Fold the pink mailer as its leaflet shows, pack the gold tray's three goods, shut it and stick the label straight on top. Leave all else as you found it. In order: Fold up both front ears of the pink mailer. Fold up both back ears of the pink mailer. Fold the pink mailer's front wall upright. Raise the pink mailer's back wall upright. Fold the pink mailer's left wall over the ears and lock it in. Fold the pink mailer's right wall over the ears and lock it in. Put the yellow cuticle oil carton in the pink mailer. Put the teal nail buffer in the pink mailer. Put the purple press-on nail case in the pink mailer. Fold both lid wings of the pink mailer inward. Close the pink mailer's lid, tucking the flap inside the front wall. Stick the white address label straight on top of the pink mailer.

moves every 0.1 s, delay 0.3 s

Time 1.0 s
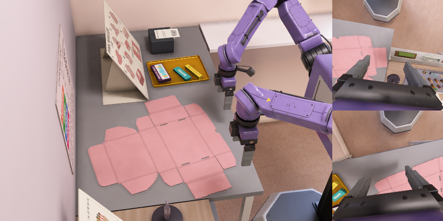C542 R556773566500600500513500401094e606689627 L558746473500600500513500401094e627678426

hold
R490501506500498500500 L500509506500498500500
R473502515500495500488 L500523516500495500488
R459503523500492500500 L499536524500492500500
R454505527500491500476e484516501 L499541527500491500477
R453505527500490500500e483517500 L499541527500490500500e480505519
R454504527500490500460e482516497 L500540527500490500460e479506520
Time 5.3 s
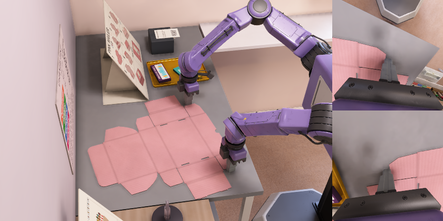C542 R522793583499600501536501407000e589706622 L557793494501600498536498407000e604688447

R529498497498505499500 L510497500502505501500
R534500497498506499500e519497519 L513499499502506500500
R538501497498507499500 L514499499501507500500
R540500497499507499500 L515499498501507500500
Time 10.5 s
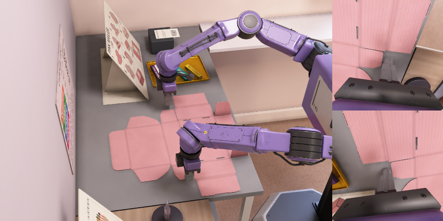C542 R501788577500600500518500402000e577711605 L519788479500600500518500402000e592708446

R500510499 L499510501
R500519498 L498520502
R501520497 L498520503
R501513496500501500500 L499513504
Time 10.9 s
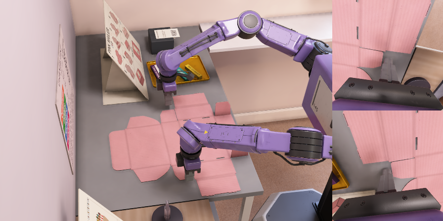C542 R501788577500600500518500402000e577712605 L519788479500600500518500402000e592708446

R501504495 L500504505
R502501494 L500501506
R501501495 L499501505
R501499494 L499499506
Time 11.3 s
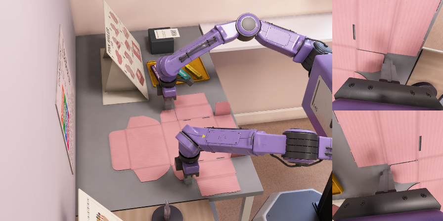C542 R501793575500600500518500402000e576713604 L518793481500600500518500402000e591711448

R501492494 L499492506
R501484493 L499484507
R502476490 L499476510e502493501
R503475487 L499475513
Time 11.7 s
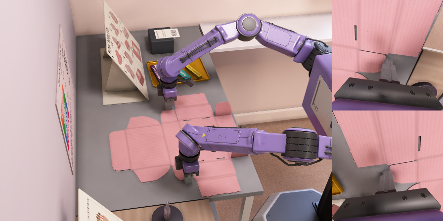C542 R501793575500600501517501402000e576713603 L518793481500600498518498402000e591711449

R502480488 L499480512
R501489492 L500490508
R499503502 L501503498
R498515510 L502515490
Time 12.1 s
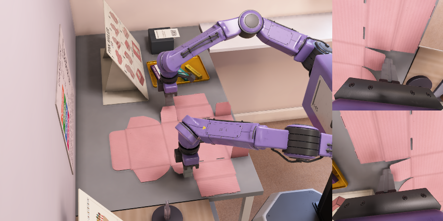C542 R502784573499600501517501402000e578709602 L518784483500600499518499402000e591708450

R498525512e497515507 L502524489
R498527508 L501527493
R500519501 L500519499
R501506496 L500507504501500500500
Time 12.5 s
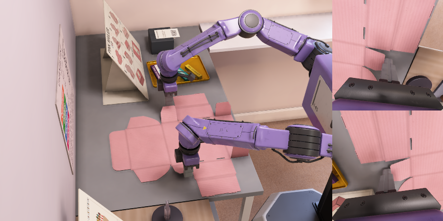C542 R501788575500600500518500402000e577711604 L518788481500600500518500402000e591709448

R502490491496500501500 L499490508503500502500
R502479489492500503500 L499479511507500505500
R503473483489499505500 L498472517509501508500
R504474477487499506500 L497473523511501510500e509484485
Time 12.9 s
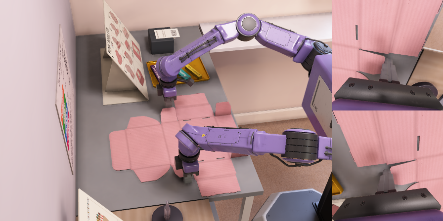C542 R501792575500600499517499402000e577713604 L518792482499600501518501402000e591711448

R506479465486498507500 L495478535511501512500e507488491
R508487454486498508500 L493486546511501512500
R509501448488498506500e501501503 L492502553509501509500
R509516450492499503500e494507493 L492517551507501505500
